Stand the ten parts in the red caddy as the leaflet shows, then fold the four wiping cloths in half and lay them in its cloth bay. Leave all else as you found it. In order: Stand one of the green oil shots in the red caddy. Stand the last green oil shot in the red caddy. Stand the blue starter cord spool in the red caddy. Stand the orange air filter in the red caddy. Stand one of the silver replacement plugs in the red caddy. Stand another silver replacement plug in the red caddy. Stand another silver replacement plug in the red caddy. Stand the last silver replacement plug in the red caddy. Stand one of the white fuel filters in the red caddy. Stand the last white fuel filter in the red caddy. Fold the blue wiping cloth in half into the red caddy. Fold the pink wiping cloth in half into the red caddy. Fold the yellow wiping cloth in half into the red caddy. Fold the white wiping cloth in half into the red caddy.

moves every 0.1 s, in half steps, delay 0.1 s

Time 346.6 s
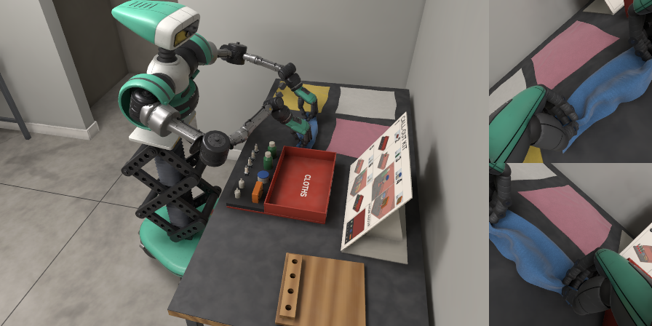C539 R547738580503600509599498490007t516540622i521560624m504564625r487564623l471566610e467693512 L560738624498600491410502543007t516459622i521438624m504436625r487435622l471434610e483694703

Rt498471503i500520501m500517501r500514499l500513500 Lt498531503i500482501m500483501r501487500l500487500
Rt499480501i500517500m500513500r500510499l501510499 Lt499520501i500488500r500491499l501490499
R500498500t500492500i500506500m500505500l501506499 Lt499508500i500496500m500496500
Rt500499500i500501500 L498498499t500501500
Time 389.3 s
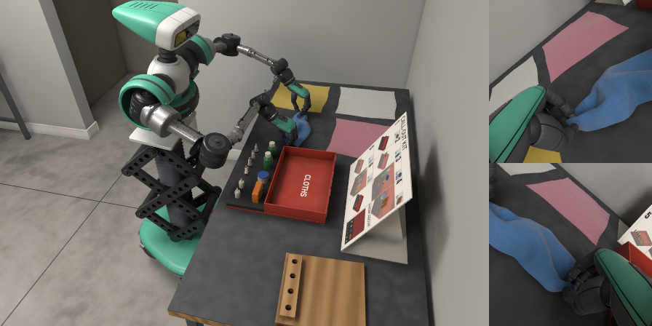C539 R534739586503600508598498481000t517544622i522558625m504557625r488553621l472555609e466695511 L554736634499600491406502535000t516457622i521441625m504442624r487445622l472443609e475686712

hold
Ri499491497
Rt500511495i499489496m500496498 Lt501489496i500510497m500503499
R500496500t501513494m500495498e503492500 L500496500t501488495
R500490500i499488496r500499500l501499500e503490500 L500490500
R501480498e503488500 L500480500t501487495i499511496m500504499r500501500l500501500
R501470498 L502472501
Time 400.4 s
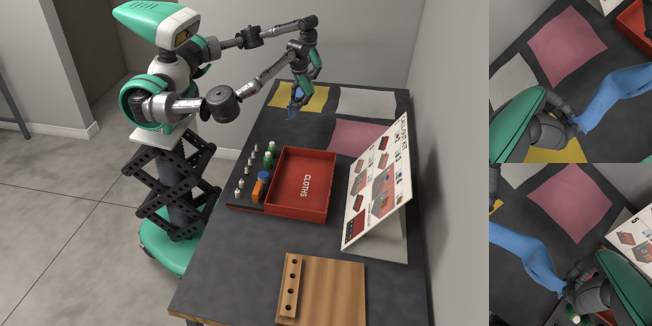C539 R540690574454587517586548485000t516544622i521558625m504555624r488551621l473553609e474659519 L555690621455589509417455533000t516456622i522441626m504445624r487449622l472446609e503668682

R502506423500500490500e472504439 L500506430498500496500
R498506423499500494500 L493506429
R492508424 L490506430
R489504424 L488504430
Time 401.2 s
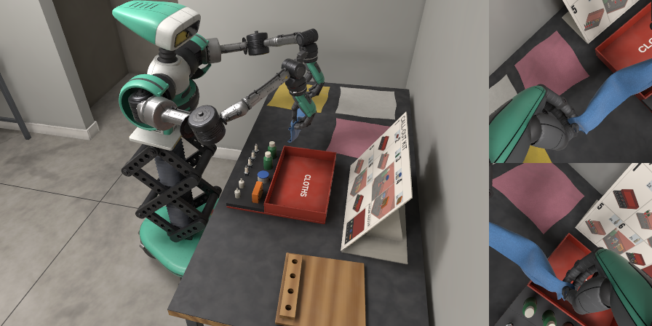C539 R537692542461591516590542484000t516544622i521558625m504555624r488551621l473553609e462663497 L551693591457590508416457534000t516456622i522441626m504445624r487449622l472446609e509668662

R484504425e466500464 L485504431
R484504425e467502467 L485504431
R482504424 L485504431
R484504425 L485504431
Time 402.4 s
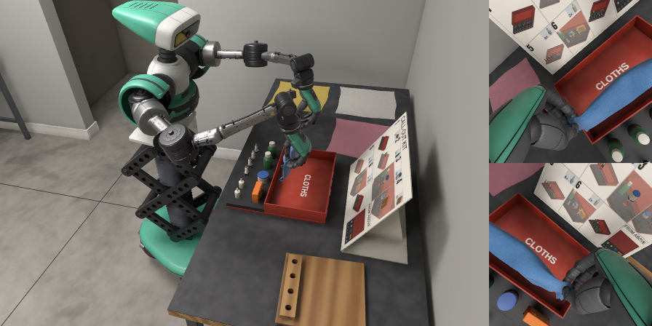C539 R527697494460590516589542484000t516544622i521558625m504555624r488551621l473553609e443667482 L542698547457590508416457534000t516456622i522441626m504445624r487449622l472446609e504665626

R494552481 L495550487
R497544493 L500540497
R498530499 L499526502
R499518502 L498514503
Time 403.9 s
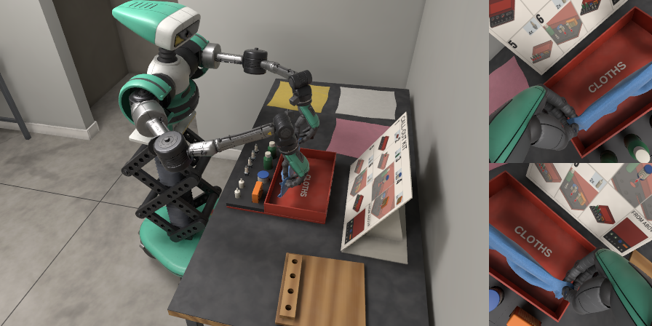C539 R526709490460590515589542484000t516544622i521558625m504555624r488551621l473553609e440671480 L541709545457590508416457534000t516456622i522441626m504445624r487449622l472446609e505670626

R497510500500498500500 L497510500
R497516500500496500500 L498514499501502498500
R496522502500496500500 L497522500501504498500
R496526502500496500500 L496526499500506500500
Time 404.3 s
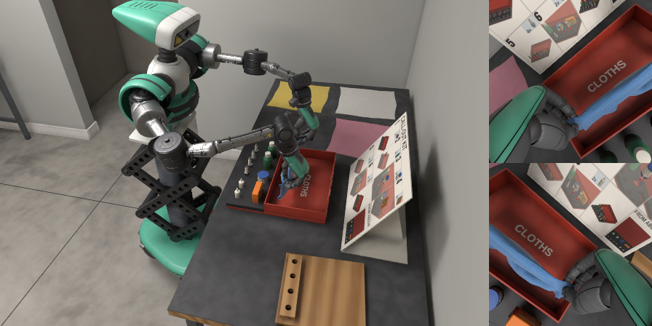C539 R525712490460590515590542486000t516544622i521558625m504555624r488551621l473553609e440672480 L541712545458590508416458535000t516456622i522441626m504445624r487449622l472446609e505672626

R496530502502496501500 L494530501
R496530502502494501500 L494530501498504499500
R499532502501494498500 L500530500498506499500
R503530502500496497500 L503530500498506499500
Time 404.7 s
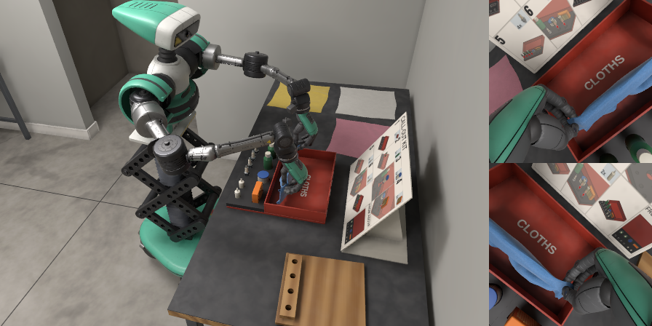C539 R525719491459590514590543489000t516544622i521558625m504555624r488551621l473553609e439675480 L540719545458590509417458538000t516456622i522441626m504445624r487449622l472446609e505675627

R511524498499496494500 L512524496498506496500
R519518497500494493500 L521520495497506493500
R525514496499494492500e511500505 L525516493496504492500
R526514494499496492500 L525514493496504492500
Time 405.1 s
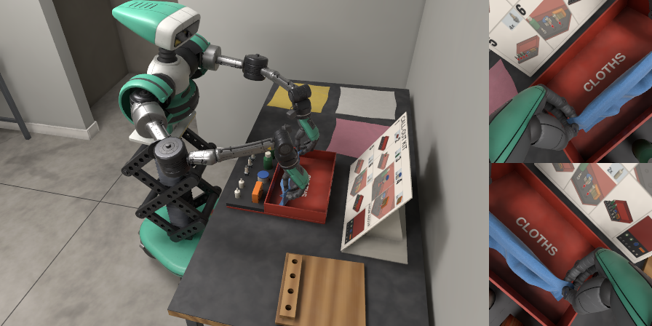C539 R528724490462592512592539493000t516544622i521558625m504555624r488551621l473553609e440676481 L543724544462592510418461542000t516456622i522441626m504445624r487449622l472446609e504677626

R525512493500496490500 L526510491496504492500
R525510493500496490500 L523508492496504492500
R521508495500496493500 L519508494497504493500
R515506496499496494500 L515506496497504493500e500496497
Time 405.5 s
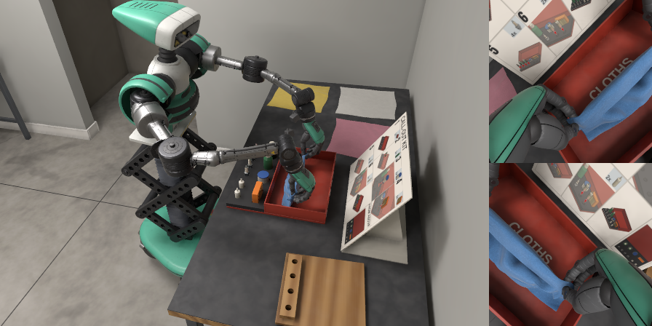C539 R533726489468594511594533495000t516544622i521558626m504555624r488551621l473553609e442677482 L549726542467594508417467546000t516456622i522441626m504445624r487449622l472446609e503678624

R511504498 L511504498e501490498
R506502499 L507500497e498490499
L503500500498500499500
R500500500 L500500500
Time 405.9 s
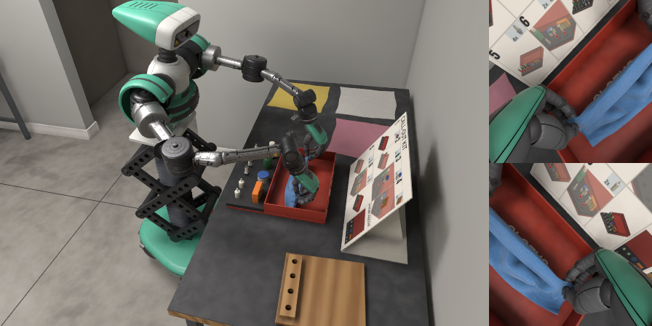C539 R535727488469595510595531497000t516544622i521558626m504555624r488551621l473553609e443677482 L551727542469595508417469547000t516456622i522441626m504445624r487449622l472446609e503676624

R500500500
Lm501503499
L500498500
R497496500 L497496500
R494494501 L496494502
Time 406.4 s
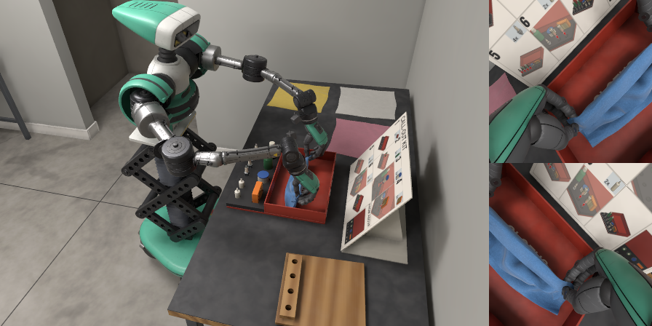C539 R536727488469595510595531497000t516544622i521558626m504555624r488551621l473553609e443677482 L551727542469595507417470547000t516456622i522441626m504445624r487449622l472446609e504676624

R493488503 L493490503
R490484503 L490484503
R485480504501500498500 L487480505502500501500
R482478505 L481476506
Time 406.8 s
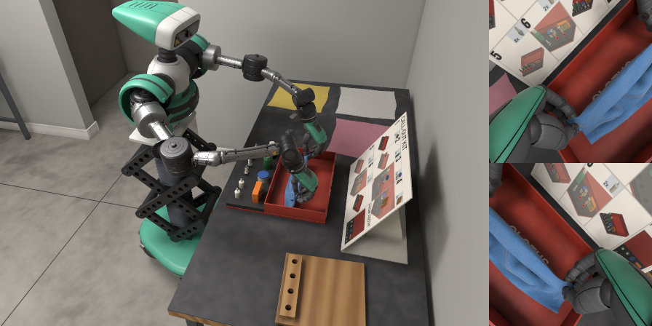C539 R534725488469595510595531497000t516544622i521558626m504555624r488551621l473553609e441677481 L550725542469595507417470547000t516456622i522441626m504445624r487449622l472446609e504676626

R477480506 L475480507
R473486508 L473486508
R470494508 L471494509
R471500509 L470500508
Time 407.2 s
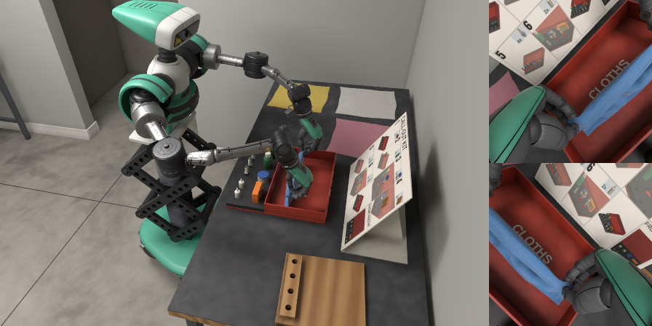C539 R529722490470595510595530497000t516544622i521558626m504555624r488551621l473553609e436676478 L544721544469595508417469547000t516456622i522441626m504445624r487449622l472446609e506675631

R478506507 L478506507
R490512503 L490510503
R507516497 L504516498
R516518494 L515518496
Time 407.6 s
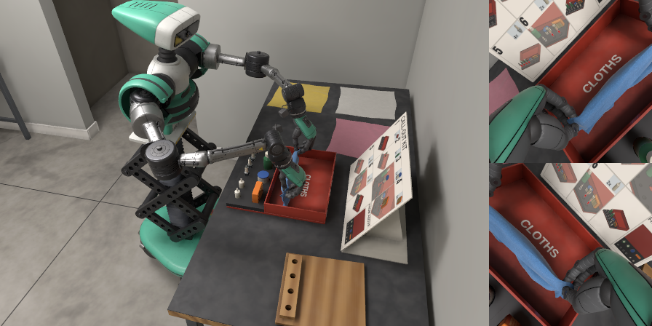C539 R525723491470595510595530497000t516544622i521558626m504555624r488551621l473553609e434677478 L541723545469595508417469547000t516456622i522441626m504445624r487449622l472446609e506677632

R518516495 L518518495
R515514496 L515514496
R510508497 L510508497
R506504499 L506504499t501485493
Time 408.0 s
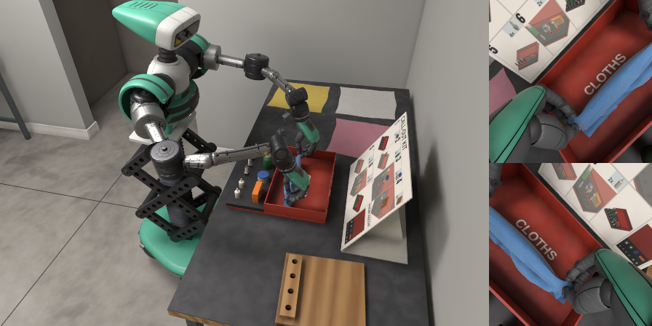C539 R529727490470595510595531497000t516544622i521558626m504555624r488551621l473553609e437678479 L544727544469595508417469547000t516456622i522441626m504445624r487449622l472446609e505678630

Rt500507497i499492497m500499500r500504500l499503500 Lt500492496i499509496m500500499r500497500l500497500
Rt499495501i500500499m500505501r500509500l500506500 Lt499505500i499501498m500495500r500491500l500492500
Rt499487502i500506500m500509501r500512500l500509500 Lt499514502i499495500m500491501r500488500l500489500
Rt499485502i500507500m500509501r500510500l500508500 Lt499515502i500494500m500492501l500491500
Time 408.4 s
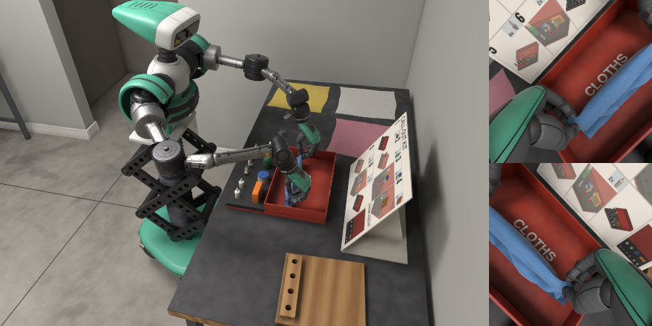C539 R529727490470595510595531497001t516542622i521558625m504557625r488557621l472557609e437678479 L545727544469595508417469547002t516458622i521441625m504442624r487443622l472441609e505678630

Rl500508500 Li500494501r500494500l500494500
Rt500495501i500502500 Li500498500
Rt500499500 Lt500501500
hold
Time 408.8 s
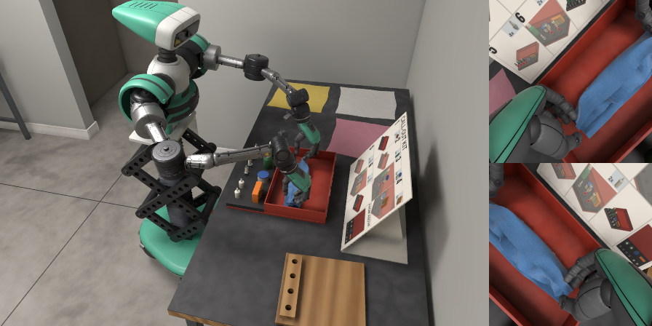C539 R529727490470595510595531497021t515529624i521564625m504565625r488565621l473566609e437678479 L545727544469595508417469547021t515471624i521436625m504436625r487435622l472433609e505678630

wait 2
R499498502500500497500t500502500i500498500m500497500r500498500l500497500 L498498499498500499500t500498500i500502500m500502500r500503500l500503500
R498498503499502494500t500504500i500495500m500495500r500496500l500495500 L497498498498498496500t500496500i500505500m500504500r500506500l500505500
R498498506499504492500m500495500r500496500l500495500 L493496495496496492500l500505500
R497496508498508489500t500504500i500495500m500495500r500496500l500495500 L489496495494494488500t500496500i500505500m500504500r500505500l500505500e506494519
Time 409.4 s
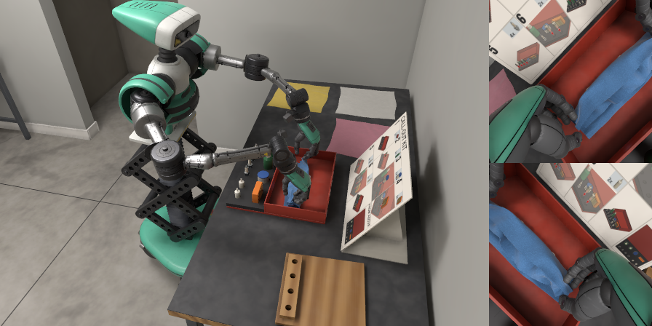C539 R529727490473596510596527495013t515532624i521561625m504560625r488561621l472562609e435678478 L544727543472596506416472546014t515468624i521439625m504439625r487440622l472438609e506678631

R495494511497510483500t500503500i500496500r500496500 L487494494493492483500t500497500i500504500m500504500
R492492514496512478500t500503500 L484492491490488479500t500497500
R492496514496512475500t500501500r500495500l500497500 L481494492489488478500t500501500i500501500m500499500r500502500l501502500
R494498513497512473500t500507498i500495499m500497499r500493500l500494500 L484498491489488478500t500495499i500504499m500501500r500505500l500505500
